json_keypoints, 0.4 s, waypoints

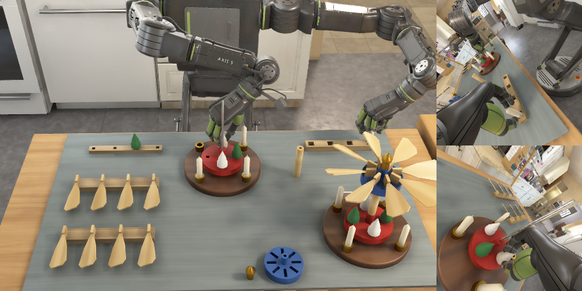R 435 53 84, -7 -16 -98, 58 -81 9, 13, tips 14 31 124, 24 60 125, 6 58 125, -10 43 56, -22 42 51. L 360 467 76, -1 0 -100, -9 100 0, 24, tips 15 -27 125, 23 -67 125, 6 -66 125, -10 -40 66, -22 -39 60. Base. Camera 1512 104 1008, -75 -4 -66, -6 100 0
{"right": {"points": [442.8, 72.1, 202.7, 425.1, 66.4, 82.9, 444.3, 39.4, 86.0], "thumb": [14.4, 30.8, 124.0], "index": [24.1, 60.3, 124.6], "middle": [6.4, 58.1, 124.6], "ring": [-10.0, 42.6, 56.0], "little": [-21.8, 41.8, 51.0]}, "left": {"points": [360.7, 467.7, 195.7, 358.1, 489.5, 75.6, 362.0, 445.4, 75.7], "thumb": [15.2, -27.3, 124.5], "index": [23.4, -67.3, 125.1], "middle": [6.0, -66.1, 125.1], "ring": [-9.8, -40.3, 65.6], "little": [-21.5, -39.2, 59.7]}, "base": [0.0, 0.0, 0.000]}

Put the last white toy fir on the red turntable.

{"right": {"points": [443.3, 71.9, 202.4, 420.0, 74.4, 81.8, 450.2, 31.2, 86.7], "thumb": [15.3, 22.5, 124.0], "index": [24.1, 70.4, 124.7], "middle": [6.4, 71.1, 124.6], "ring": [-10.0, 42.1, 59.5], "little": [-20.8, 39.3, 53.5]}, "left": {"points": [360.8, 467.8, 195.6, 358.8, 483.4, 75.6, 361.6, 451.6, 75.7], "thumb": [15.3, -34.4, 124.5], "index": [23.4, -61.1, 125.1], "middle": [6.0, -58.4, 125.2], "ring": [-9.9, -40.3, 65.5], "little": [-21.1, -39.3, 59.2]}, "base": [-0.3, 0.4, 0.000]}
